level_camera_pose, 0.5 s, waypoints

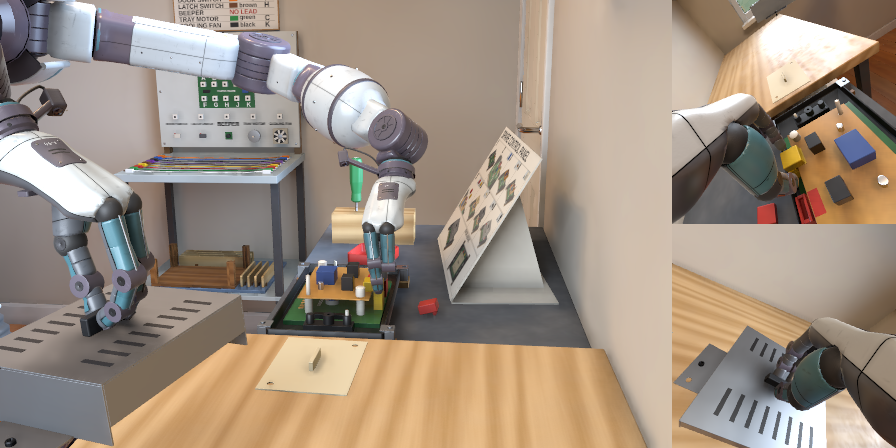R -223 245 671, 6 100 -2, 87 -6 -49, 4, tips 21 48 153, 34 71 154, 9 73 154. L 66 409 1219, -1 100 -2, 14 2 99, 24, tips 22 -27 153, 22 -89 154, 9 -55 92. Base. Camera 448, -1 25 97, 100 2 0
R444561418506600498587494451004t500500500i500500500m500500500 L516602555499600498514502599024t500500500i500500500m500500500 B500500500

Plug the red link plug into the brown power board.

R444561418506600498587493451000t504529488i497483493m498488495 L526600558512599497515501599025t500499500
